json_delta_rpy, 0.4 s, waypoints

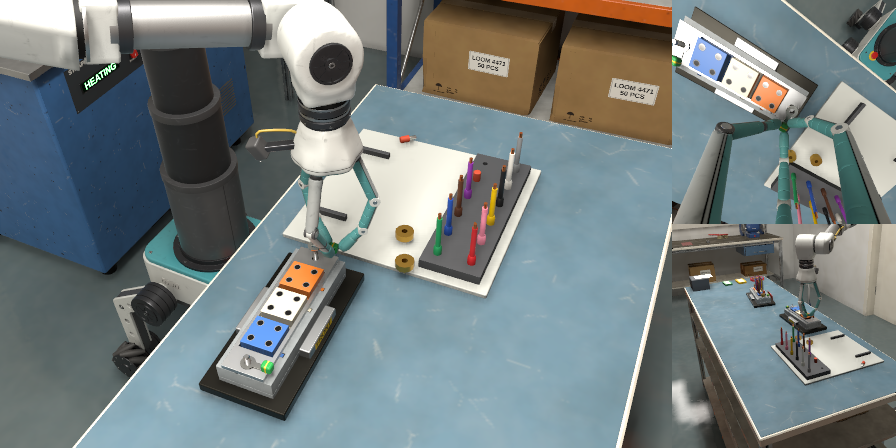R 513 -333 85, -1 0 -100, -7 100 0, 11, tips 0 -11 199, 11 7 199, -11 7 199. Base. Camera 868 -935 754, -37 64 -67, 89 46 -5

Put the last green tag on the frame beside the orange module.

{"arm": {"position": {"x": -0.1, "y": 0.4, "z": -4.7}, "rotation": {"roll": 0.0, "pitch": -0.1, "yaw": -0.1}, "grip": 0.00, "thumb": {"thumb_x": 0.0, "thumb_y": 6.1, "thumb_z": -2.0}, "index": {"index_x": -10.8, "index_y": -5.3, "index_z": -4.4}, "middle": {"middle_x": 10.0, "middle_y": -5.1, "middle_z": -3.9}}, "base": {"forward": 0.0, "left": 0.1, "turn_left": 0.0}}
